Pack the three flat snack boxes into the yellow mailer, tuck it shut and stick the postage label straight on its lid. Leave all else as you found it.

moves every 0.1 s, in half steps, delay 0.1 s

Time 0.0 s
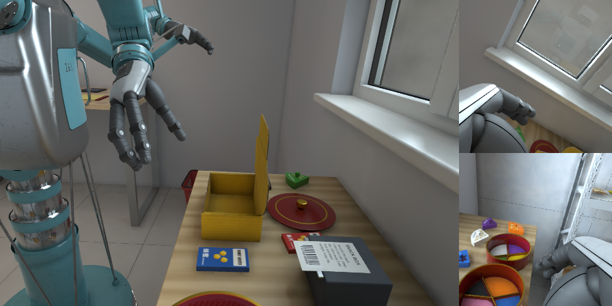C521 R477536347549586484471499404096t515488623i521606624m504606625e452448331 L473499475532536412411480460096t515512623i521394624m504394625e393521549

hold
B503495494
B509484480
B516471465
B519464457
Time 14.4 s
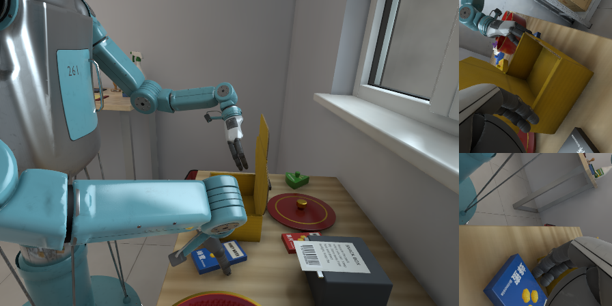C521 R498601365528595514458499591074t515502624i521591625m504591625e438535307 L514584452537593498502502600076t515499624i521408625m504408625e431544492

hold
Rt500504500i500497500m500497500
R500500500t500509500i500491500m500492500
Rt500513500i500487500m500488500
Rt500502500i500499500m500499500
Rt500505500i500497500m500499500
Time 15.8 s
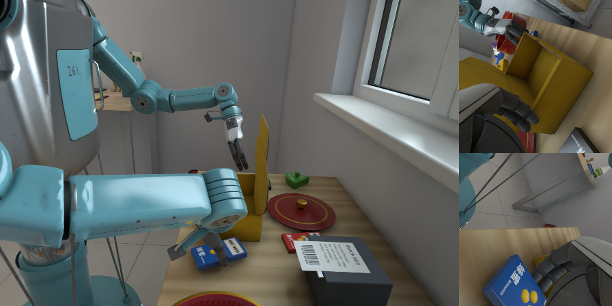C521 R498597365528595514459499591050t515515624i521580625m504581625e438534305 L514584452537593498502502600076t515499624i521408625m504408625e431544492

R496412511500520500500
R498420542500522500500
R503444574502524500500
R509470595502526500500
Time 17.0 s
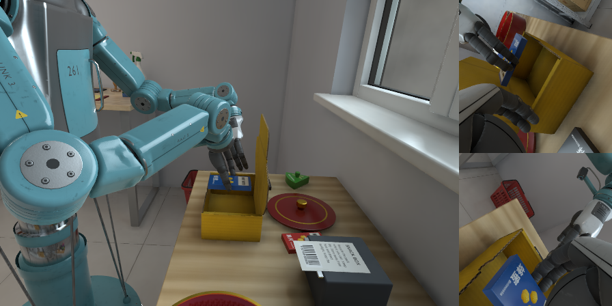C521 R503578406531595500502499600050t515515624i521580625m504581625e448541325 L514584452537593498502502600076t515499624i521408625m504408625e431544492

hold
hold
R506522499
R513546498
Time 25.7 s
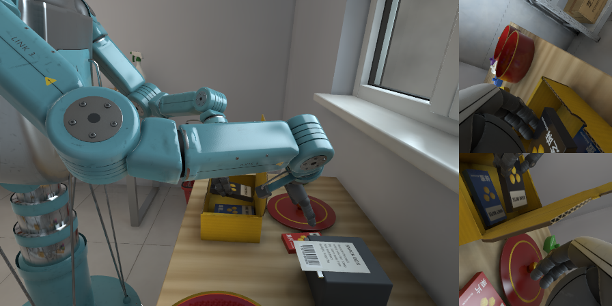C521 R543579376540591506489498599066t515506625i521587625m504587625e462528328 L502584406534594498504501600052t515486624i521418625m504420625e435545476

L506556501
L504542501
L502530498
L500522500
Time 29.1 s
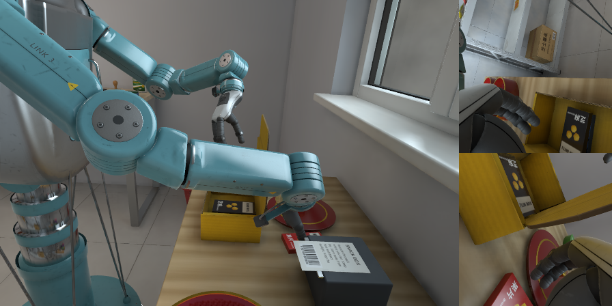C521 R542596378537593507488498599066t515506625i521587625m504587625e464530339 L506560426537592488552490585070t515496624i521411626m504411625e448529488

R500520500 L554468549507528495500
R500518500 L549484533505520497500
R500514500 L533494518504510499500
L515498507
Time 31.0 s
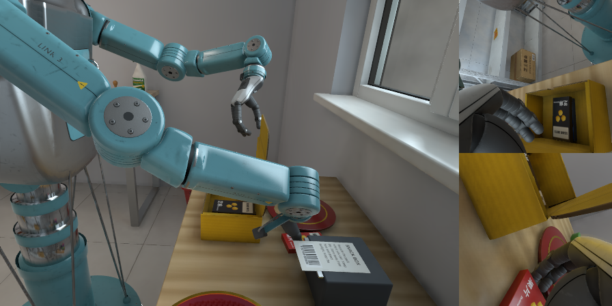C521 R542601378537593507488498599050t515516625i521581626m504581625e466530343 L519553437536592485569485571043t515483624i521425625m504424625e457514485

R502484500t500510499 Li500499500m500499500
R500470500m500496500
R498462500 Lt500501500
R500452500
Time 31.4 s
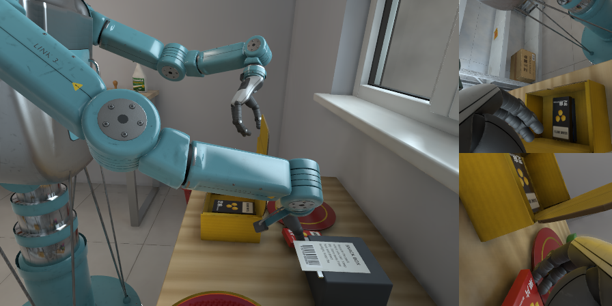C521 R542597378537593506488498599048t515515624i522580625m504577625e465530340 L519553437536592484569485571044t515482624i521424625m504423625e457514485

R500444498
R499440494
R500440490
R502446488
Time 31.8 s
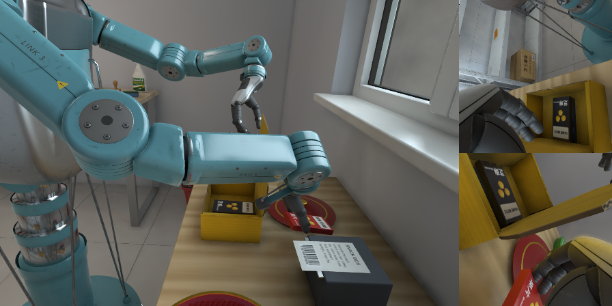C521 R542585377537593506488498599048t515515624i522580625m504577625e463530333 L519553437536592484569485571044t515483624i521424625m504423625e457514485

R502454488500500500500
R502470490
R501486496
hold
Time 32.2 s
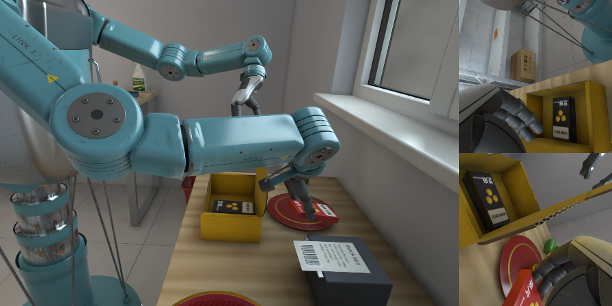C521 R542577375537593506488498599048t515515624i522580625m504577625e463527329 L519553437536592484569485571044t515483624i521424625m504423625e457514485

hold
Rt502511499i499492499m500499500
R495488493
R489466482e492490468
R479444470500502500500e483484448
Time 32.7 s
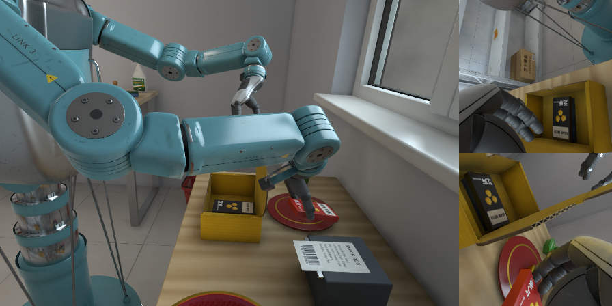C521 R542576375537593506488498599048t515516625i521580625m504577625e463527328 L519553437536592484569485571044t515483624i521424625m504423625e457514485

R468428462500504500500 L500500500
R457420459
R448420460500504500500
R441426467500504502500
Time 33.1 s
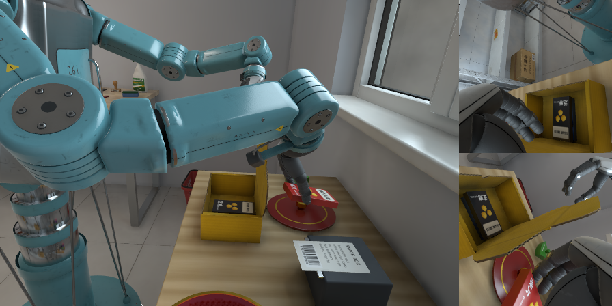C521 R536561367538592505490499599048t516516625i521580625m504577625e458524315 L519553437536592484569485571044t515483624i521424625m504423625e457514485

R430434473500504502500
R419446485502504500500
R411460500502504500500
R409482520500504502500
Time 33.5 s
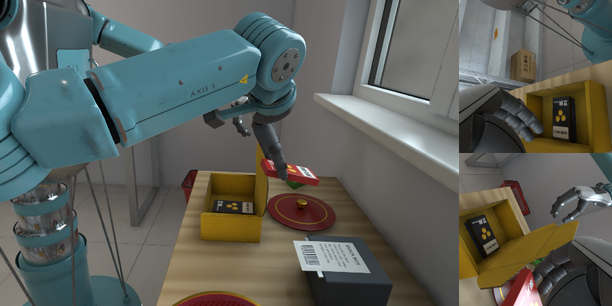C521 R521547361538592504493499600048t516516625i521580625m504577625e448519301 L519553437536592484569485571044t515483624i521424625m504423625e457514485

R414504539500504500500
R424524557502504500500
R439540568502506500500
R456550575
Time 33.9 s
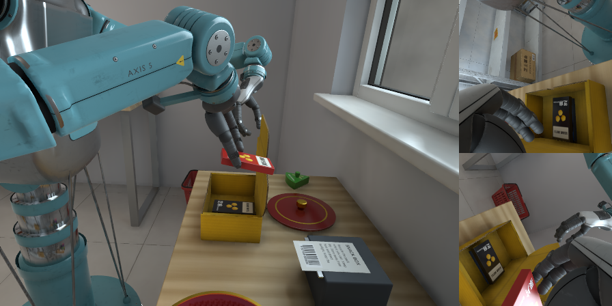C521 R503547369538592502497499600048t516516625i521580625m504577625e439518295 L519553437536592484569485571044t515483624i521424625m504423625e457514485

R471556580500504502500t500510499m501499500
R483560580500504502500
R493562582500504500500
R499562581500504498500
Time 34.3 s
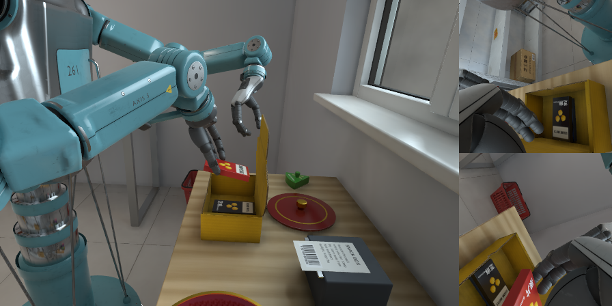C521 R496559385537593501500499600048t515516625i521580625m504577625e441529303 L519553437536592485569485571044t515483624i521424625m504423625e457514485

R507560581500504498500
R509554571
R512544557502502500500
R508528536
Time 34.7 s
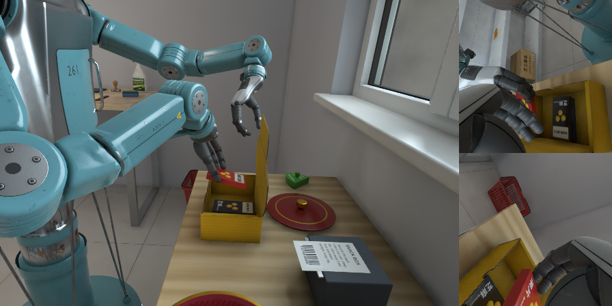C521 R496572402538593500503499600048t515516625i521580625m504577625e444540318 L519553437536592485569485571044t515483624i521424625m504423625e457514485

R503512517
hold
hold
R500500498
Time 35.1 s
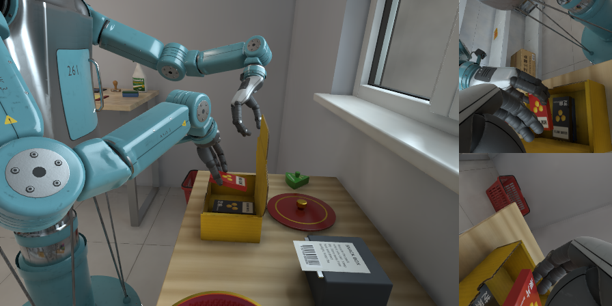C521 R497576407538593500504498600048t515516625i521580625m504577625e444542323 L519553437536592485569485571044t515483624i521424625m504423625e457514485

hold
hold
R500500498
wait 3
R506518499
R510538500
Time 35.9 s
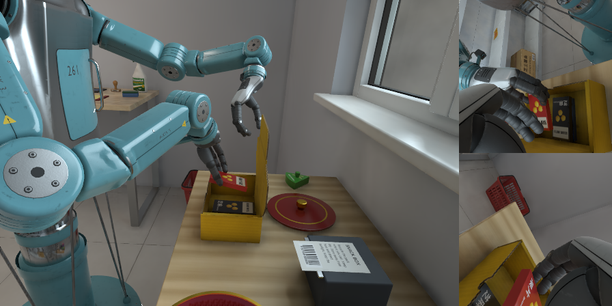C521 R498576406538593500504498600048t515516625i521580625m504577625e444542322 L519553437536592485569485571044t515483624i521424625m504423625e457514485

R516556501
R520562500
R516554499
R510540500
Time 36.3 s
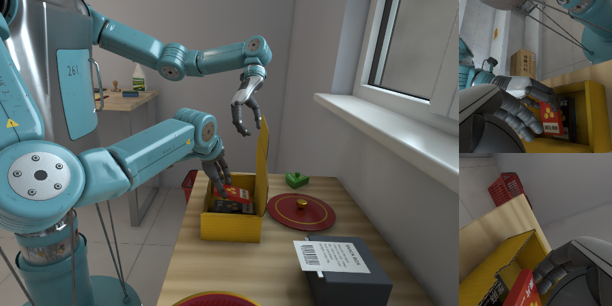C521 R501586406537593500504498600048t515516625i521580625m504577625e443544324 L519553437536592485569485571044t515483624i521424625m504423625e457514485

R504530501
R500522500
R498512500
hold
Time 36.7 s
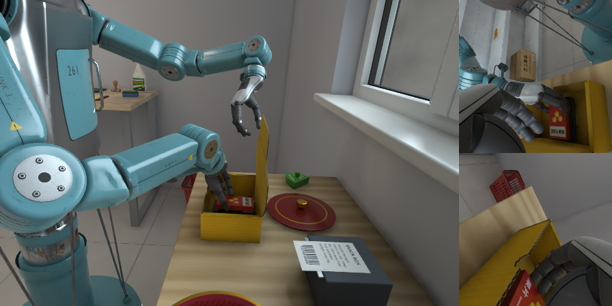C521 R502593406538593501504498600048t515515625i521580625m504577625e442545325 L519553437536592485569485571044t515483624i521424625m504423625e457514485

hold
R500504500
Rt501508499i499494500m500499500
Rt500503500i500498500
Rt500499500i500501500m500501500
Rt500499500i500501500m500502500
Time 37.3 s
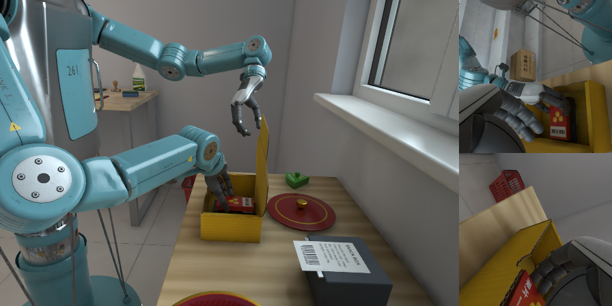C521 R502593406538592501504498600049t515515625i521580626m504577624e442545326 L519553437536592485569485571044t515483624i521424625m504423625e457514485

Rt500498500i500502500m500503501
Rt500498500i500503500m500504501
Rt500494500i500506500m500507501
Rt500493500i500506500m500510500
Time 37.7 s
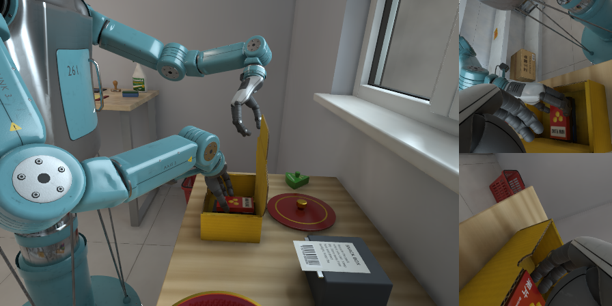C521 R502594406538593501504498600054t515513625i521583626m504580625e442545326 L519553437536592485569485571044t515483624i521424625m504423625e457514485

Ri500503500m500507500
Rm500503500
hold
hold
R500496500
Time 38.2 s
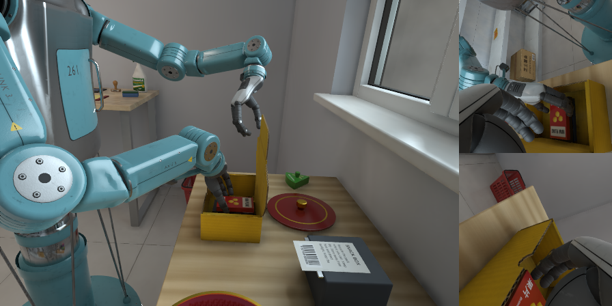C521 R502594406538593500504498600067t515506625i521588626m504588625e442545326 L519553437536592485569485571044t515483624i521424625m504423625e457514485

R496484499
R494468499
R493452495498494500500
R494442487496486499500
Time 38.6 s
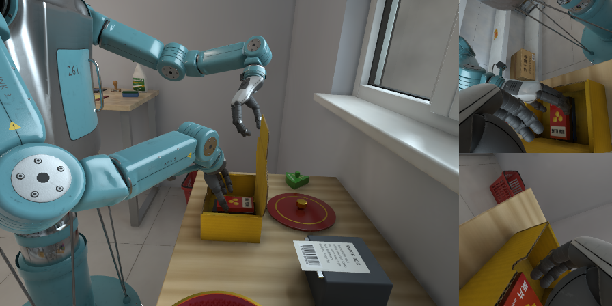C521 R501590406538593500504498600067t515506625i521588626m504588625e443544325 L519553437536592485569485571044t515483624i521424625m504423625e457514485

R497434473494478499500
R499428459492470499500
R503432452492466499500
R507438448492466499500
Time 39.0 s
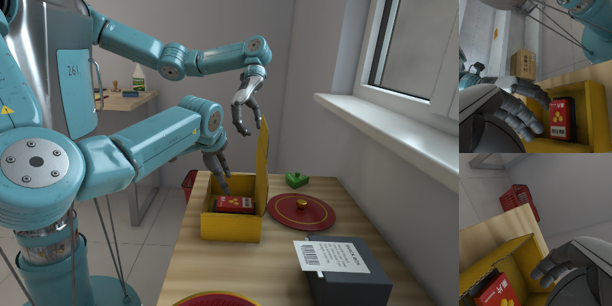C521 R501577401539592502488502599067t515506625i521588626m504588625e447537318 L519553437536592484569485571044t515483624i521424625m504423625e457514485

R513444450492466499500
R516448448492466499500
R520450447492466499500
R527452444492466499500
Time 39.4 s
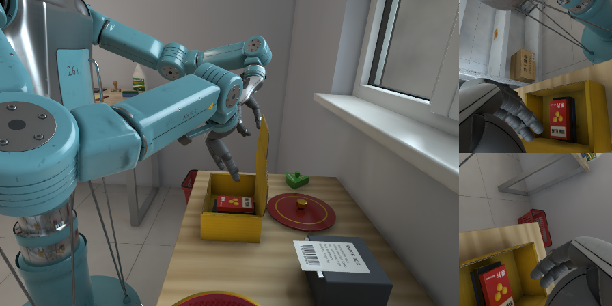C521 R503564390539592507464508593067t515506625i521588626m504588625e452527311 L519553437536592484569485571044t515483624i521424625m504423625e457514485

R539456442492468499500
R547462444492470499500
R547476456494476499500
R540490471496484499500
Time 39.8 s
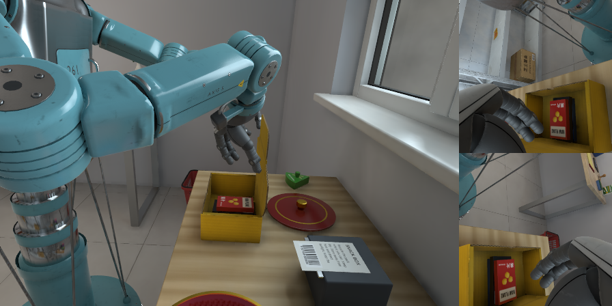C521 R511555378538592512443513581067t515506625i521588626m504588625e457519310 L519553437536592485569485571044t515483624i521424625m504423625e457514485

R525500486496492499500
hold
hold
hold
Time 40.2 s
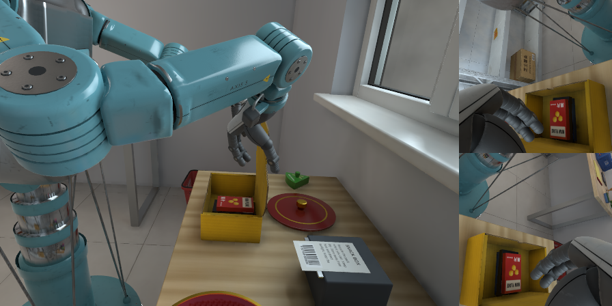C521 R516553375537592513437515576067t515506625i521588626m504588625e460517313 L519553437536592485569485571044t515483624i521424625m504423625e457514485

R506506501t500504500i500495500m500494500 L504504499
R510512502t500510500i500490500m500489500 L509512496
R513518505t500510500i500490500m500490500 L513518494
R515522505t500503500i500495500m500495500 L516524493
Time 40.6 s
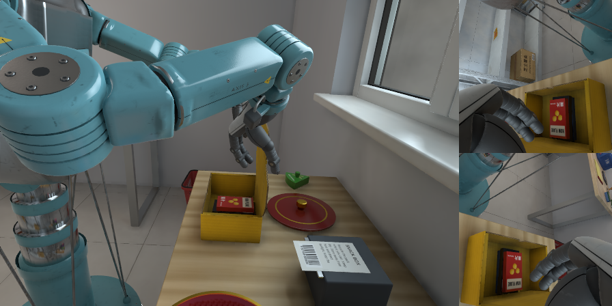C521 R517555375537592512437516576058t515509625i521583626m504583625e461517313 L519554437536592484569485571044t515483624i521424625m504423625e457514483

R513526505t500502500i500497500m500498500 L513526494
R509526504t500499500 L509528498
R506526503t501510499i500492499m500496500 L507526497
R502526500t500502500i500499500m500499500 L504526499
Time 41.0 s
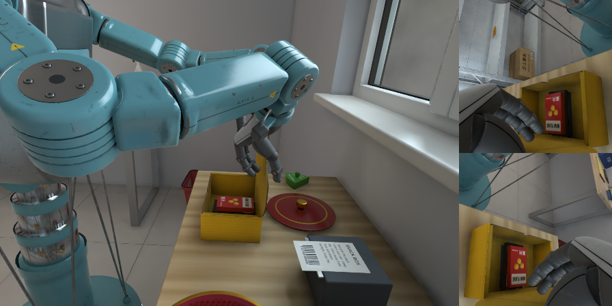C521 R520560376537592512437515576048t515514625i521577626m504577625e461519316 L522560436536592484569485571044t515483624i521424625m504423625e458512479

R500522498t501509498i500495499m500497499 L502520498
R500516500502504498500t500498500i500503500m500501500 L500514500500498500500
R501506504506514501500i500503500 L498506498496488501500
R501498506509524504500 L499500496489476504500
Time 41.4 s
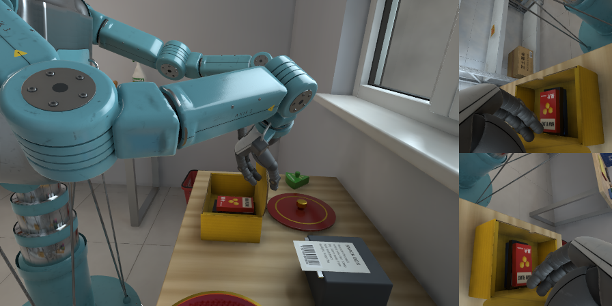C521 R520564376538592512438515577037t516521624i521572625m504574625e461521317 L523564435536592485569485571044t515483624i521424625m504423625e458513477

R499496506513530505500 L499498494487468506500
R497496506513534505500 L497496495487466506500
R493496503513536505500 L492496497487464506500
R489496502515536505500 L490496498485464505500
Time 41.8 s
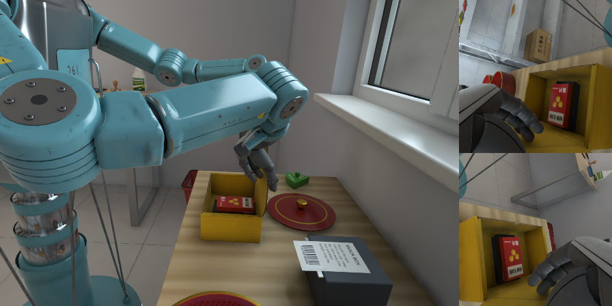C521 R520564377538592512455507589043t515517624i521576625m504576625e457523314 L522564434536592485552493585045t515483624i521424625m504423625e455519482

R487496504516536503500 L488496498485464505500
R489496506516536503500 L487496495485464505500m500501500
R488496508515536505500 L489496494485464505500
R490496508515536505500 L489496492485464505500t502499501
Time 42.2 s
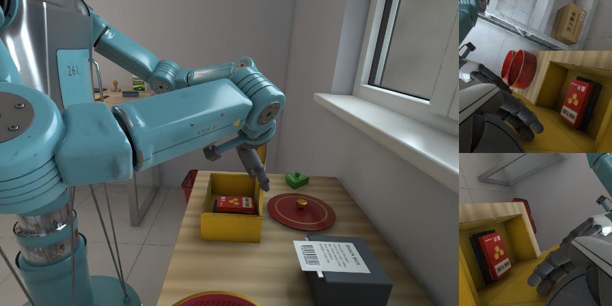C521 R518563378538592512480495598044t514517624i521576625m504576625e450526308 L520563433536592485528505596045t514484624i521424625m505423625e448528489

R492496511515534505500t502501500 L492496490485464505500
R494496513513534505500 L492496488487466506500t503498500
R493496515514534503500t503502500 L493496484487468506500t503497500m499500500
R494496519514532503500m499502501 L493496482487468506500t503497500e478520510
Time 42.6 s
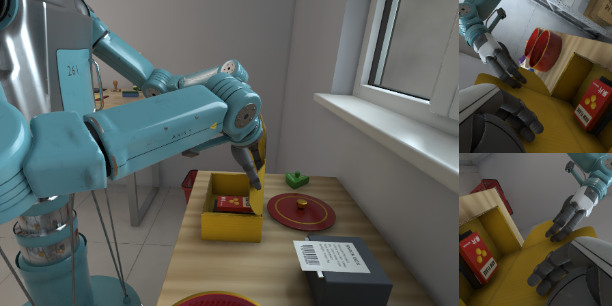C521 R516562380537592512506485599045t514516624i521576625m504575625e445528305 L518562432536592485502515599046t513485625i521424625m505424625e441535491

R494496523513528505500t503503500 L492498478487472504500t503496500m499499500e485512516
R495498526511524504500 L493498474489476504500e489510506
R499498528508516501500t502504500m500501500 L495498471493484503500t503494499e495508495
R499500528504510501500t502505499 L498500469496490501500e501502492
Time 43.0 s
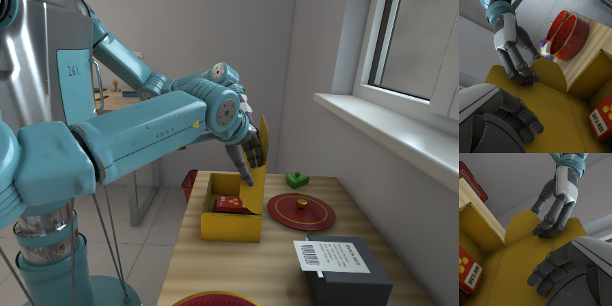C521 R515562384538592512527476593047t515515625i521576625m504577626e442531306 L517562428536592484481524595047t515485625i521424625m504424625e438539493

R500502520m500500499 L498500479t502494499
R501500508t501506499
R498492491500498500500 L499492508500502500500m501500500
R495484475502498500500 L500484524500504502500t501495500
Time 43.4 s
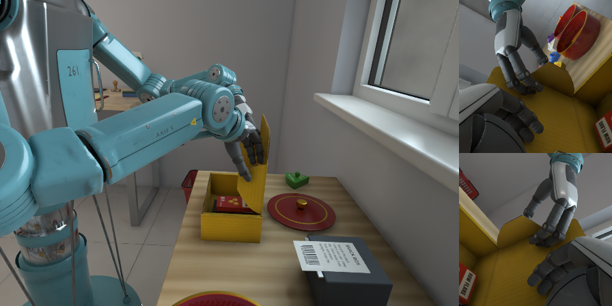C521 R515562388538592512531475592045t516516624i521576625m504577625e442534309 L516561424536592484477525594044t516483624i521424625m504424625e438539492

R493478458504496503500t500504500 L498476544498504502500
R494474446506496503500 L498474557493504503500t500497500
R495472440509498506500 L499474561491500506500
R497472440515502509500t499499500 L504474558486496512500t499502500
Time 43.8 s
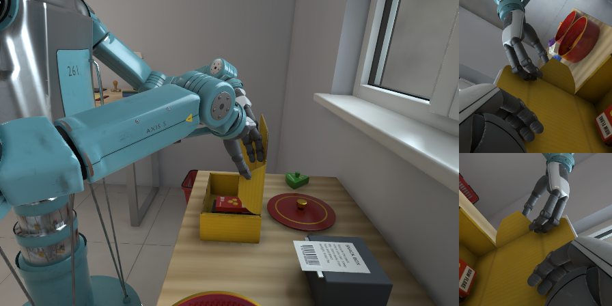C521 R514557380536592516529473592041t516520624i521576625m504577625e439528302 L516557432535592481479527594040t517479624i521424625m505424625e437537498

R503480452520508512500t499497500 L508480546481492515500t498503500
R506488467522512512500 L510488534479488514500t498503500
R505494483515510509500 L507494518486492510500
Lt500502500
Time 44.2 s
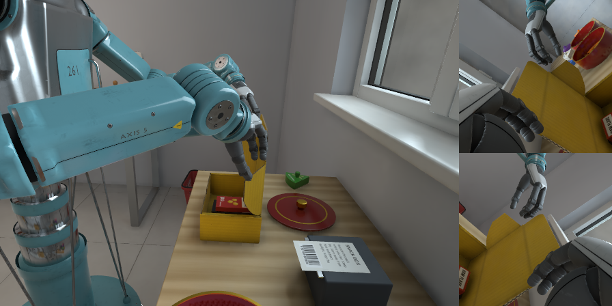C521 R514553370531591526536463586043t516519624i521576625m504577625e434523295 L516553441528592471471537588042t515481624i521424625m505424625e436536503

Lt500501500
hold
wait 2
R500502502
hold
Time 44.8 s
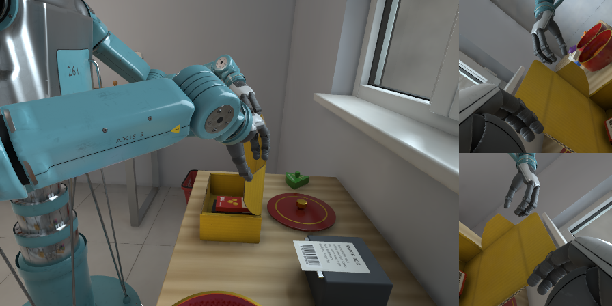C521 R514552370530591528538462584043t516518624i521576625m504577625e434523295 L517552442527591469470538587044t515482624i521424625m505424625e436536503

R500500502
hold
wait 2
R507502497511508508500t499503500i500497500m500496500 L506502503490490508500t500499500i500501500
R514504492521516516500t500509499i500494499m501497500 L513504505480482519500t501489498i500507499m500504499
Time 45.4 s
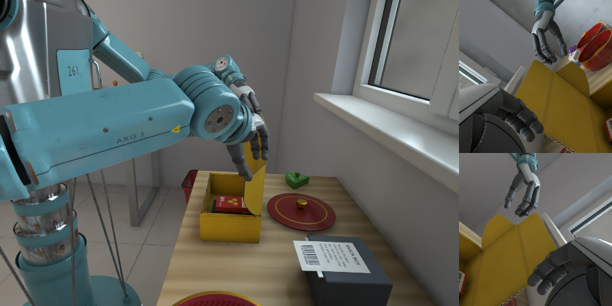C521 R514552370529591528539462584043t516518624i521576625m504577625e434523295 L517552442526591469469539587044t515482624i521424625m505424625e436536503

R516508491527520521500t500501500i500499500m500499500 L516508503477478524500t500498500i500502500m500502500
R515512495526520523500t500506500i500496500m500498500 L516512503475478524500t500491499i500506499m500504499
R514516499526522523500t501517496i499488498m500493499 L514518501475476526500t501479495i500514497m500508498
R516522501526524525500t500502500i500498500m500499500 L513522496475476526500t500502501i500499501m500501501
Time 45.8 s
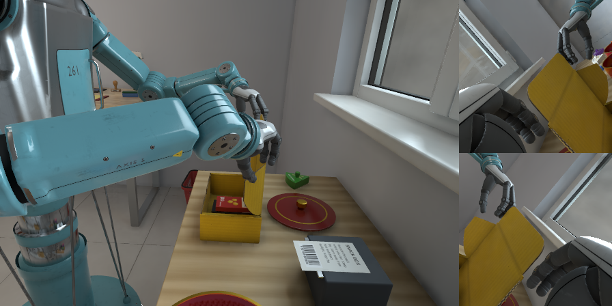C521 R517554369520589542556455569033t515524624i521571625m504573625e433526296 L520554442517588456449546573031t515475623i521430625m505428625e435538500

R515528505526526527500t500493501i500504501 L514526490476476528500i500494501
R515530509526526527500m500503501 L514530488476474528500
R512526512524524525500 L510528488478476529500
R508522514522520522500 L506524487481480527500
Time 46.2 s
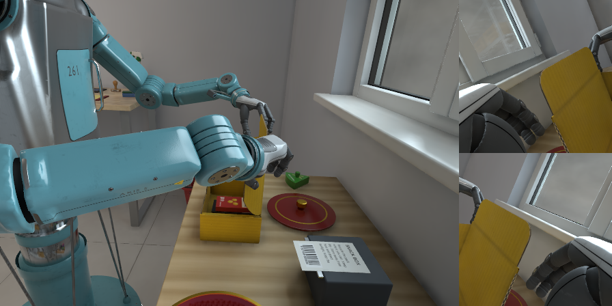C521 R520560371512582556576457548035t515522624i521572626m504573625e433531300 L522560440508582443427544553035t515478625i521427625m505428626e434541496

R503516517517518517500 L503514482484482519500t500501500
R498510520514514515500 L498508479489484514500
R495502528507508507500 L493502472
R492500533e506500503 L490500468498498502500
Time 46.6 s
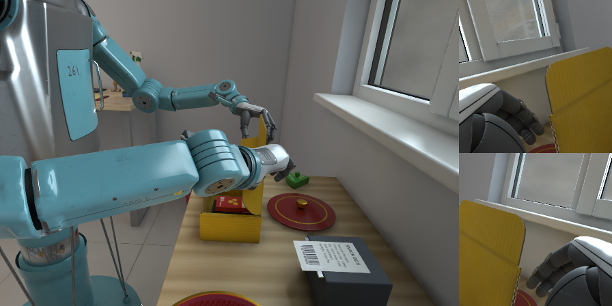C521 R520562375509576564586462533037t515521624i521572626m504573625e432534302 L522562436504577436416537539037t515479625i521427625m505428626e432543493

R492500535 L488500465e496504497
R492500531 L489502470e497500508
R488504520501500494500 L487504483501500494500e488504510
R484510509500500488500 L481508492500500488500
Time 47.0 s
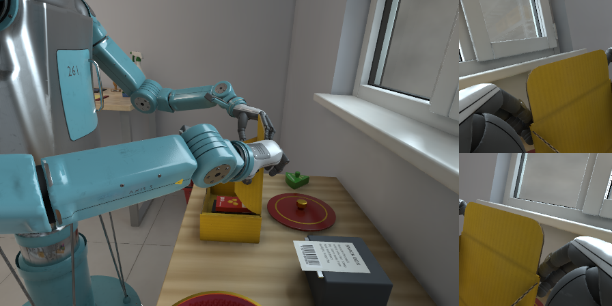C521 R518562382510576564586462533038t514520624i521572626m504573625e433534303 L520562429505576436416538539037t514479625i521427625m505428626e431544493

R477514502499500482500 L474514497499500482500
R471518501498500477500 L471520501498500477500t502500499
R467522502499500473500t502501501 L469524502497500473500t503500499
R467524504500500469500e457516500 L467524500498500469500
